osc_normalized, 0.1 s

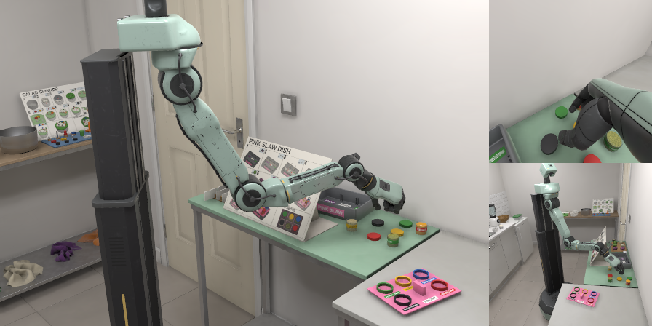R 741 233 89, 12 50 -86, 98 -21 1, 28, tips 19 24 149, 19 89 150, 8 52 89, -13 48 80. Base. Camera 312 -1555 891, -3 94 -33, 100 2 -4

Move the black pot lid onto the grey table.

[-0.046, 0.015, -0.003, -0.003, 0.007, 0.033, 0.52, 0.000, 0.000, 0.000, 0.000, 0.000, 0.000, 0.000, 0.000, 0.000, 0.000, 0.000, 0.000, 0.000, 0.000, 0.000]
